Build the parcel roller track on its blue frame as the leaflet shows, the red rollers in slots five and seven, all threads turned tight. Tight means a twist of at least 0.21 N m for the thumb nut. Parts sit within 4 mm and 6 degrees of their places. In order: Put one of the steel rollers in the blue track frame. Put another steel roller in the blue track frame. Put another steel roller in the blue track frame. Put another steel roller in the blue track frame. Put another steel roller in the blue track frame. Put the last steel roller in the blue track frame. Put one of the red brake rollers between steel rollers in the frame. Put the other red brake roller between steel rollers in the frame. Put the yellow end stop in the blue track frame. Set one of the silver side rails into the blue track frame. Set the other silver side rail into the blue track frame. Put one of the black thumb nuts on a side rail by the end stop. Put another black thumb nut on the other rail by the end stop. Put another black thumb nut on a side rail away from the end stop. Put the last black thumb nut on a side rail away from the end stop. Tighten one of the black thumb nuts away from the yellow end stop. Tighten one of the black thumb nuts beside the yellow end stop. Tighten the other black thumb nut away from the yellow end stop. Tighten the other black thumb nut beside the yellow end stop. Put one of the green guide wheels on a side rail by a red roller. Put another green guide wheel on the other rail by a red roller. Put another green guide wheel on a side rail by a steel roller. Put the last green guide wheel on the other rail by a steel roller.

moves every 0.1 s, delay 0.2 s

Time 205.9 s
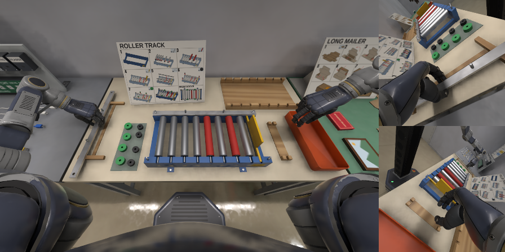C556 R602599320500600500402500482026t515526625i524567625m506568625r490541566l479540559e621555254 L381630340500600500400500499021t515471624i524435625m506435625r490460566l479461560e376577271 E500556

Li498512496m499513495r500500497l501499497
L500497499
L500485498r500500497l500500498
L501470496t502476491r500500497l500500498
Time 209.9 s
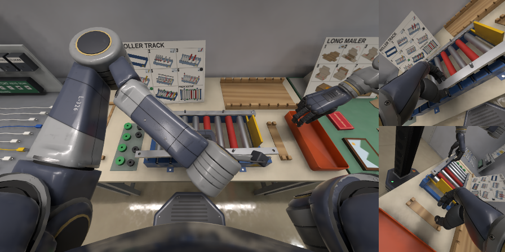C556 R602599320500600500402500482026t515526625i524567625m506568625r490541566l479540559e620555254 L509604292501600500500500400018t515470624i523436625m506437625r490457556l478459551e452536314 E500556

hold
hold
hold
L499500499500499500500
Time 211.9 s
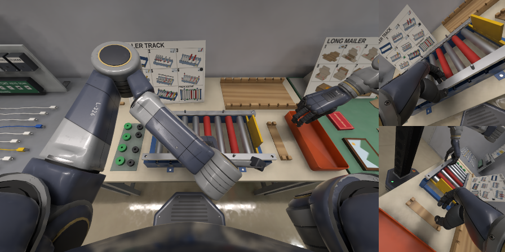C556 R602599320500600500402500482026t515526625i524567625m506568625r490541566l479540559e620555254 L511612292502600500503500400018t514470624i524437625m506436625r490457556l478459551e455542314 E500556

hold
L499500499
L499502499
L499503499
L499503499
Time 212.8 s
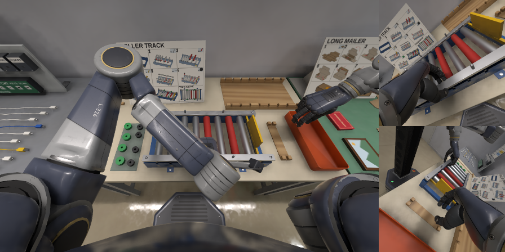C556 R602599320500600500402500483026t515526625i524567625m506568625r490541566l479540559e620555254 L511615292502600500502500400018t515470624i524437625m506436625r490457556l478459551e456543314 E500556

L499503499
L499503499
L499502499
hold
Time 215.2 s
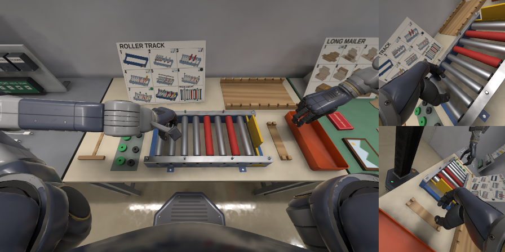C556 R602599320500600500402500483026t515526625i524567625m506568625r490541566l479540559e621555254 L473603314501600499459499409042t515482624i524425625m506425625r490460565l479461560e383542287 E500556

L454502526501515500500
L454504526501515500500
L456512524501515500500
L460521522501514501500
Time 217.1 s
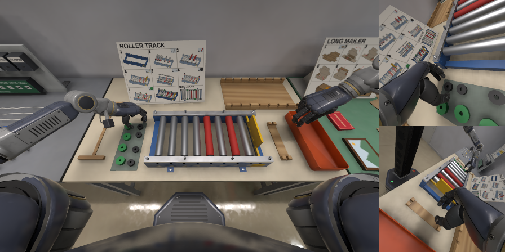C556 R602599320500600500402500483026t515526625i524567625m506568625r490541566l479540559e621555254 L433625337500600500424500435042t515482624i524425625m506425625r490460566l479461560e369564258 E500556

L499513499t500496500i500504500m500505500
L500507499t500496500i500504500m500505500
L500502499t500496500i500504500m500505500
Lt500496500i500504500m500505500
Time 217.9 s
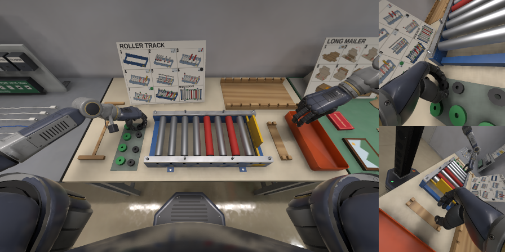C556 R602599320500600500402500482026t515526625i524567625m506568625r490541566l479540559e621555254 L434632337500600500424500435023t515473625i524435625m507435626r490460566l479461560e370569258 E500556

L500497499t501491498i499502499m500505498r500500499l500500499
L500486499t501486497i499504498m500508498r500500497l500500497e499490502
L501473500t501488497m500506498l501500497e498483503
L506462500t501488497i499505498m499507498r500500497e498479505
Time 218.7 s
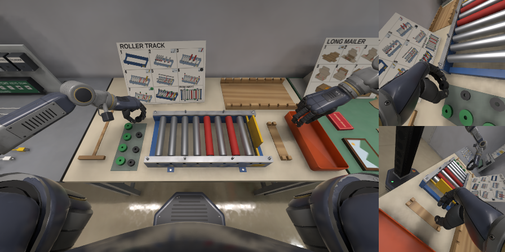C556 R602599320500600500402500483026t515526625i524567625m506568625r490541566l479540559e621555254 L440612338500600500424500435021t515472624i523436625m506436625r490460561l479460555e369557263 E500556

L549487504l500500498e518483540
L551493504m500507497r500499497l500500498e521486541
L552496503e526488542
L552497503t501486496m500508497l500499498e529492541
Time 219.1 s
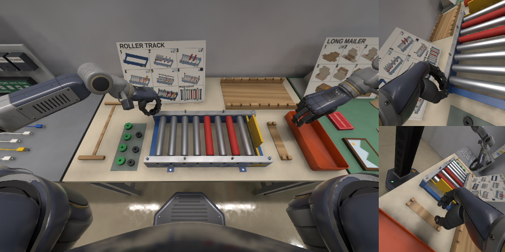C556 R602599320500600500402500482026t515526625i524567625m506568625r490541566l479540559e621555254 L458605339499600500424499435020t515472624i524437625m506436625r490460559l479460553e374550274 E500556

L551497504t501485496r499499499e532493539
L551497504t501484496e536492537
L551497503t501483495i498506498m499509496r500498499l500499499e538495534
L551497503e541496531
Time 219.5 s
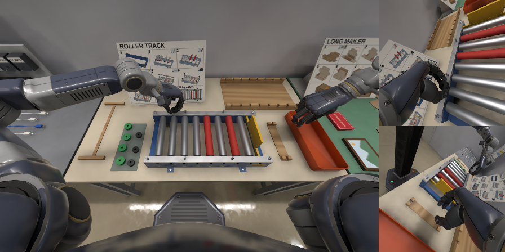C556 R602599320500600500402500482026t515526625i524567625m506568625r490541566l479540559e620555254 L484604342500600500424499435020t515472624i524437625m506436625r490459557l478459551e391544297 E500556

L551497503e544497528
L551497503e544498524
L550496504e547500521
L550496504e547500517
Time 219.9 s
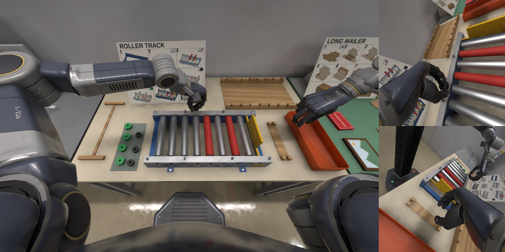C556 R602599320500600500402500482026t515526625i524567625m506568625r490541566l479540559e620555254 L504603343499600499424499435020t515472624i523437625m506436625r490457556l478458551e405543307 E500556

L551497503e550503514
L551497503e550503510
L550497503e550503506
L550497503e550504502
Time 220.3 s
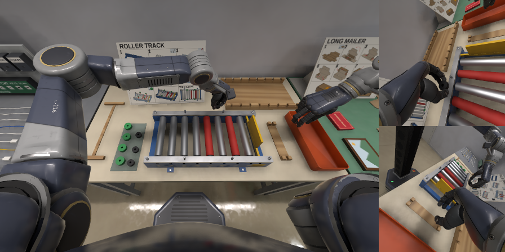C556 R602599320500600500402500482026t515526625i524567625m506568625r490541566l479540559e620555254 L527602345499600499424499435020t515472624i523437625m506436625r490457556l478458551e427543314 E500556

L551497504e552505498
L551496504e553507494
L549498503e553509490
L544507503e550513487
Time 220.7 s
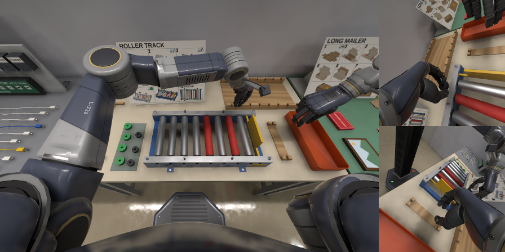C556 R602599320500600500402500482026t515526625i524567625m506568625r490541566l479540559e620555254 L550600347499600499424499435020t515472624i523437625m506436625r490457556l478458551e450544315 E500556

L536517503e543517486
L521522502e525516489
L507521501
L499512501
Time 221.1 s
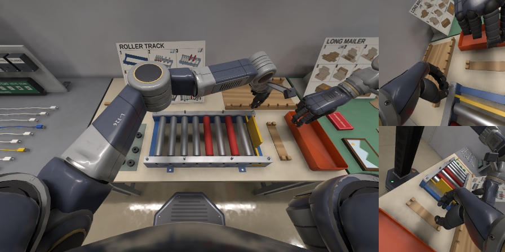C556 R602599320500600500402500482026t515526625i524567625m506568625r490541566l479540559e620555254 L569606348499600499424499435020t515472624i523437625m506436625r490457556l478458551e471550310 E500556

hold
L498500498
hold
L499500499
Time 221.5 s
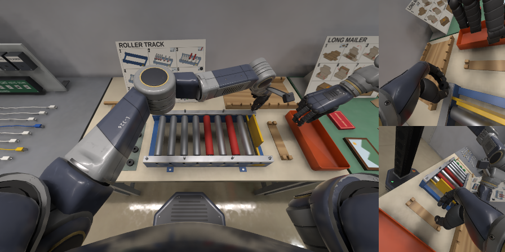C556 R602598320500600500402500482026t515526625i524567625m506568625r490541566l479540559e620554254 L570609349500600500424500435020t515472624i523437625m506436625r490457556l478458551e474552309 E500556

L499501499t500484495r499500500
L499503498
L499504497
L499504498
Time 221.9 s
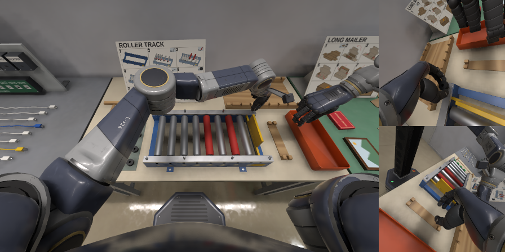C556 R602598320500600500402500483026t515526625i524567625m506568625r490541566l479540559e620555254 L570609348500600500424500435020t514472624i523437625m506436625r490457556l478458551e474552309 E500556

L499503499
L499504499
L499504499
L499504499
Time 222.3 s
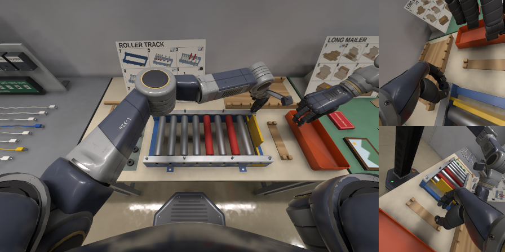C556 R602598320500600500402500482026t515526625i524567625m506568625r490541566l479540559e620555254 L570611348500600500424500435020t514472624i523437625m506436625r490457556l478458551e474553309 E500556

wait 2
Lt501487497i500504499m500507498
Lt500496499i500501500m500502499
L499499498t500501500i500499500m500499500
L499497498t500502500i500498500m500498500
L498486498t500503500i500497500m500497500
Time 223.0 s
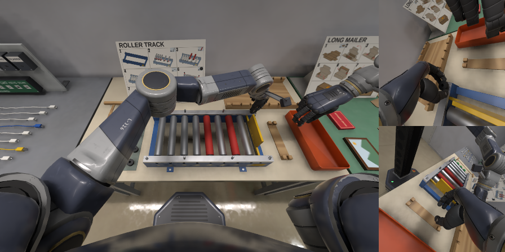C556 R602598320500600500402500482026t515526625i524567625m506568625r490541566l479540559e620555254 L570613348500600500424500435021t513472624i524437625m506436625r490457556l478458551e474554309 E500556

L494474498t500504500i500496500m500496500
L480470496t501508500i500491500m500491500r500502504l500502504
L466473494500499500500i500492500r500501504l500501503e464480512
L455484493500498500500i500494500m501495500r500502507l501502506e455480512
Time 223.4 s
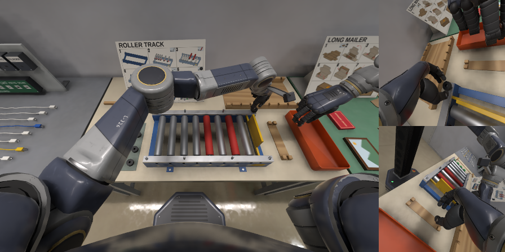C556 R602598320500600500402500482026t515526625i524567625m506568625r490541566l479540559e620555254 L568606348500600500424500435029t513476624i524433625m506432625r490457556l478458551e472551310 E500556

L449496491500498500500l501501503e450486510
L447501490499498500500r500500504l500500502e449492507
L448501490499498500500t501500500r500500502l500500502e451494503
L448501490r500500502e451493499
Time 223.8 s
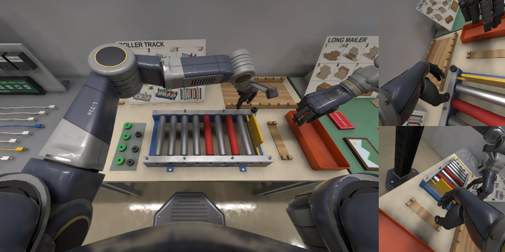C556 R602598320500600500402500483026t515526625i524567625m506568625r490541566l479540559e620555254 L548601345500600501425501433042t514482624i524425625m506425625r490460563l479461556e453543315 E500556

L447501491500498500500e451494495
L447501491r500500502l501500502e453496492
L447501490499498501500e452495488
L447501490499498501500e453494484
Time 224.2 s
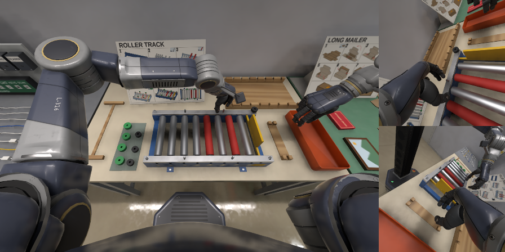C556 R602598320500600500402500482026t515526625i524567625m506568625r490541566l479540559e620554254 L526601341501600501427501431042t515482624i524425625m506425625r490460565l478461558e431539314 E500556

L448502491500498500500e455497481
L448502491500498500500e454499477
L447501490e456501473
L448501490499499500500e458500469
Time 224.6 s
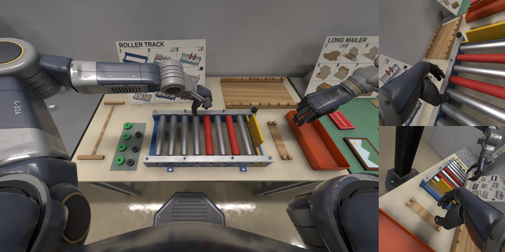C556 R602598320500600500402500483026t515526625i524567625m506568625r490541566l479540559e620555254 L503602337500600501430501429042t515482624i524425625m506425625r490459566l479461559e409537308 E500556

L448502491499498500500e458503465
L448502491500498500500e459516462
L448501490500498501500e462519459
L448501490499498501500e467511455
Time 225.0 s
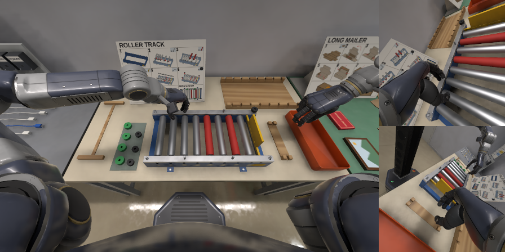C556 R602598320500600500402500483026t515526625i524567625m506568625r490541566l479540559e620555254 L480603334501600500431501427042t515482624i524425625m506425625r490459566l479461559e390538293 E500556

L448501491499498500500e471507451
L448502491500498500500e476508449
L449504491e481510450
L452512491500499500500e486514453
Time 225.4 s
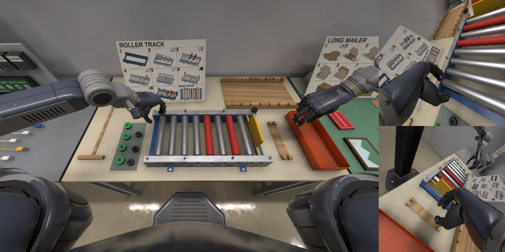C556 R602598320500600500402500483026t515526625i524567625m506568625r490541566l479540559e621555254 L457603330501600500434501425042t515482624i524425625m506425625r490459566l479461559e374544273 E500556

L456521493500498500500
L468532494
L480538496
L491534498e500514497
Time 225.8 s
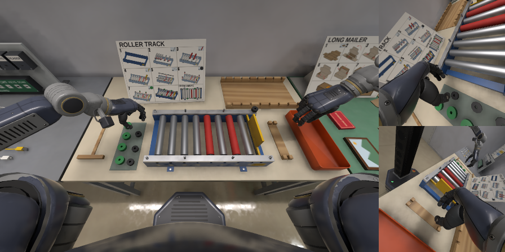C556 R602597320500600500402500483026t515526625i524567625m506568625r490541566l479540559e621554254 L438610327501600501436501423042t515482624i524425625m506425625r490459566l479461559e367550252 E500556

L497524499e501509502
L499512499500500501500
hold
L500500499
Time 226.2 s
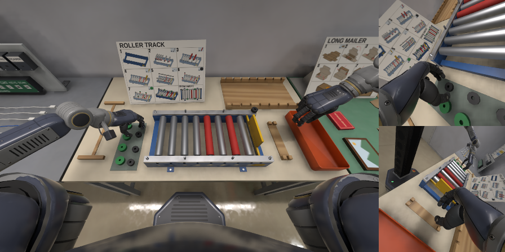C556 R602598320500600500402500482026t515526625i524567625m506568625r490541566l479540559e621555254 L434624326501600500435501424042t515482624i524425625m506425625r490459566l479461559e367558248 E500556

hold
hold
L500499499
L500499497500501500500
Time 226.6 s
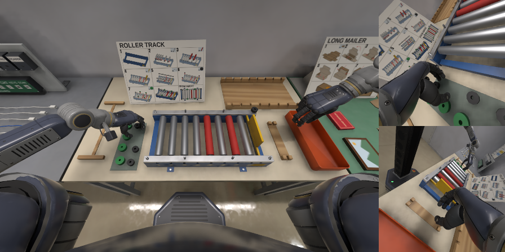C556 R602598320500600500402500482026t515526625i524567625m506568625r490541566l479540559e621555254 L434624326500600500436500424042t515482624i524425625m506425625r490459566l479461559e367559248 E500556

L500499490500507500500
L500499482500514500500
L500499477500517500500
L501500477500517500500
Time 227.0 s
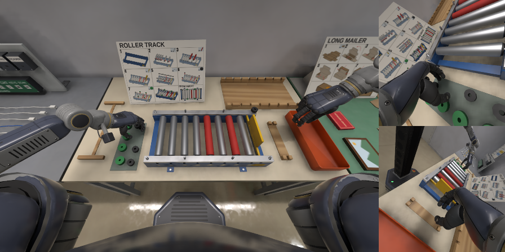C556 R602598320500600500402500483026t515526625i524567625m506568625r490541566l479540559e621555254 L434624323500600500430500429042t515482624i524425625m506425625r490459566l479461559e367559247 E500556

L501500477500518500500
L501499477500518500500e501504491
L501499478500517500500e500502491
L500500481499514500500e501504495
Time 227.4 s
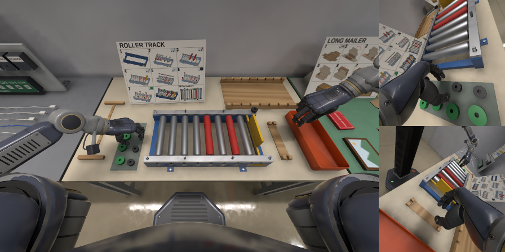C556 R602598320500600500402500483026t515526625i524567625m506568625r490541566l479540559e621555254 L435624313500600501413500450042t515482624i524425625m507425625r490459566l479461559e367562240 E500556

L500500489499508500500e500502498
L499500496500503500500
hold
hold
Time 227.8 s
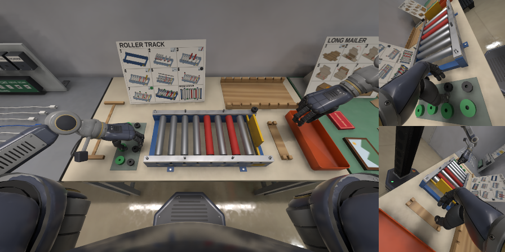C556 R602598320500600500402500483026t515526625i524567625m506568625r490541566l479540559e621555254 L435623307500600500406500465042t515482624i524425625m507425625r490459566l479461559e367563237 E500556

L500508499t500496500i500504500m500504500
L500516500t500495500m500505500
L500517500i500504500m500505500
L501513499t500496500i500504500m500505500
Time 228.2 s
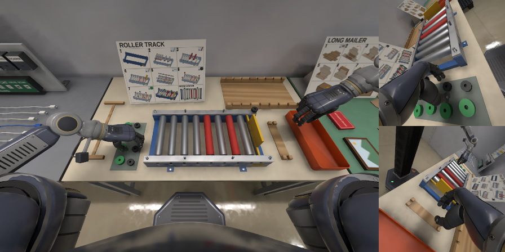C556 R602598320500600500402500483026t515526625i524567625m506568625r490541566l479540559e621555254 L435626307500600500406500466038t515480624i524427625m506427625r490459566l479461559e367564237 E500556

L500507499500500500500t500497500i500504500m500505500
Lt500497500i500504500m500505500
Lt500496500i500504500m500505500
Lt500496500i500504500m500505500
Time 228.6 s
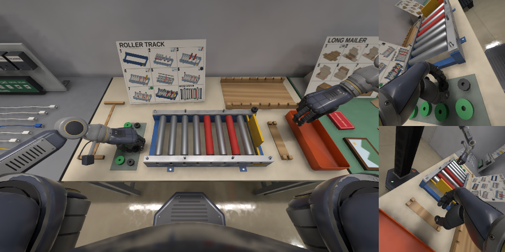C556 R602598320500600500402500483026t515526625i524567625m506568625r490541566l479540559e621555254 L435631307500600500406500466028t515476624i524432625m506433625r490459566l479461559e368567238 E500556

Lt500496500i500504500m500503500
Lt500501500i500504500m500500499
Li500505500m500500499
L499498499t500493498i500502499m500505498r500500499
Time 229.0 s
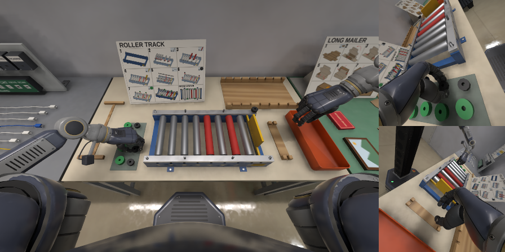C556 R602598320500600500402500482026t515526625i524567625m506568625r490541566l479540559e621555254 L435631307500600500406500466023t515474625i524436625m507436626r490459566l479461559e368567238 E500556

L500487499t501485497i499503499m499508498r500500497l500500497e498489501
L501473499t501487498i499501499m500506499
L506461499t501487497i499504499m500506498r500500497l501500497
L514456498500499500500i499505498m500507497r500500497l501499498e498478508
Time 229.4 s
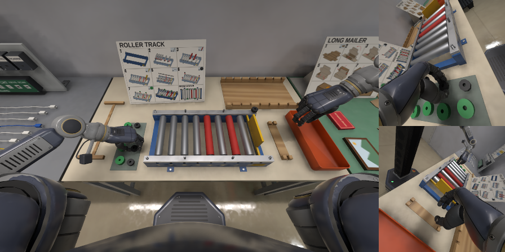C556 R602598320500600500402500483026t515526625i524567625m506568625r490541566l479540559e621555254 L435627307500600500406500466020t515473624i524437625m506437625r490459565l479461558e367565238 E500556

L525459496500498500500t500488497i499506498m499508497l501499498e498474515
L536466495500497500500t500486496i499507498m499509496r500500497l500500498e500474525
L544477494499497499500t501484495i499507498r500500497l500500498e502474534
L549487494500496499500t501486496i499506498m500508497l500500498
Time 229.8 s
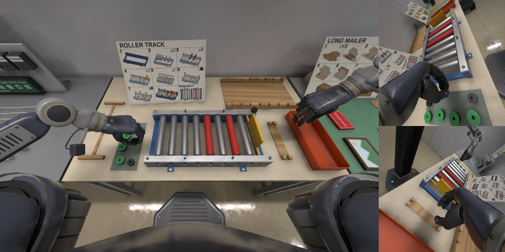C556 R602598320500600500402500482026t515526625i524567625m506568625r490541566l479540559e621555254 L443609307500600500407500463020t516472624i523437625m506437625r490460562l479460555e366555241 E500556

L551493494500496500500t501484496i499507498m500509497r500499497l500499498
L551495493500496499500t501483495m500509496l500499498
L551497493500496499500r500499498e523494561
L552497493500496499500t500483495r500499498l500499499e530512566
